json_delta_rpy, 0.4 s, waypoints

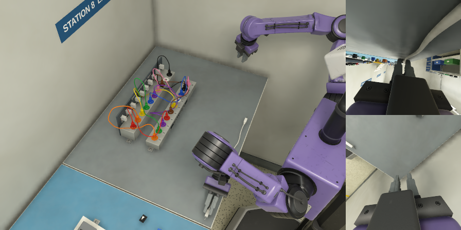R 517 -319 232, 15 -23 -96, 93 -30 22, 21. L 281 308 19, -16 80 -58, -98 -20 0, 11. Base. Camera 100 775 1149, 39 -52 -76, -80 -60 0

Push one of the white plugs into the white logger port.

{"right": {"position": {"x": 0.5, "y": 0.3, "z": 0.0}}, "left": {"position": {"x": 55.7, "y": -73.6, "z": 107.1}, "rotation": {"roll": -6.0, "pitch": -23.3, "yaw": 10.5}, "grip": 0.00}, "base": {"forward": -0.2, "left": 0.0, "turn_left": 0.0}}
